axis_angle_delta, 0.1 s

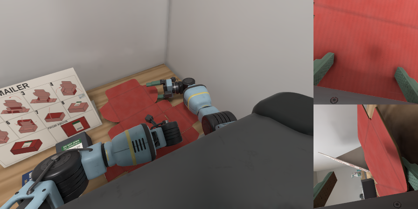R 625 -221 75, 40 90 -17, 4 -20 -98, 110. L 398 -142 18, 45 7 -89, 15 -99 0, 110. Base. Head -25 52. Camera 144 -31 615, 56 -26 -79, -42 -91 0

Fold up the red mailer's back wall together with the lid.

right position: -0.8 0.3 0.4; rotation: 0.60 -0.63 0.49 5.6; gripper: 11.0
left position: 0.0 0.1 -1.0; rotation: -0.06 0.89 -0.46 0.7; gripper: 11.0
base: 0.0 0.0 0.0
head: 0.1 0.0
